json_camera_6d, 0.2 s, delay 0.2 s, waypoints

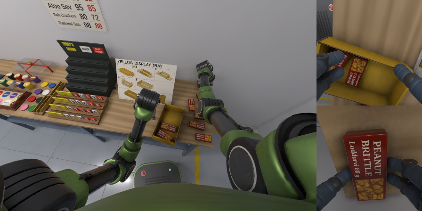R 380 -165 982, 3 36 93, -99 -14 9, 43, tips 0 -31 146, 12 30 147, -12 29 147. L -31 34 686, 0 53 85, 9 -85 52, 64, tips 0 41 145, 12 -40 147, -12 -40 146. Base. Camera 769, 0 -53 -85
{"right": {"position": [0.380, -0.165, 0.982], "rotation": [-0.163, 0.920, -0.356, -0.986, -0.142, 0.086], "gripper": 0.043, "thumb": [0.000, -0.031, 0.146], "index": [0.012, 0.030, 0.147], "middle": [-0.012, 0.029, 0.147]}, "left": {"position": [-0.031, 0.034, 0.686], "rotation": [-0.996, -0.076, 0.051, 0.091, -0.846, 0.525], "gripper": 0.064, "thumb": [0.000, 0.041, 0.145], "index": [0.012, -0.040, 0.147], "middle": [-0.012, -0.040, 0.146]}, "base": [0.000, 0.000, 0.000]}

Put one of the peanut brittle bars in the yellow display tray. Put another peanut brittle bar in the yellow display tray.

{"right": {"position": [0.380, -0.201, 0.923], "rotation": [-0.152, 0.921, -0.358, -0.988, -0.133, 0.078], "gripper": 0.026, "thumb": [0.000, -0.019, 0.143], "index": [0.012, 0.022, 0.145], "middle": [-0.012, 0.020, 0.145]}, "left": {"position": [-0.031, 0.034, 0.687], "rotation": [-0.996, -0.076, 0.051, 0.091, -0.846, 0.525], "gripper": 0.064, "thumb": [0.000, 0.041, 0.145], "index": [0.012, -0.041, 0.147], "middle": [-0.012, -0.041, 0.146]}, "base": [0.000, -0.001, 0.000]}
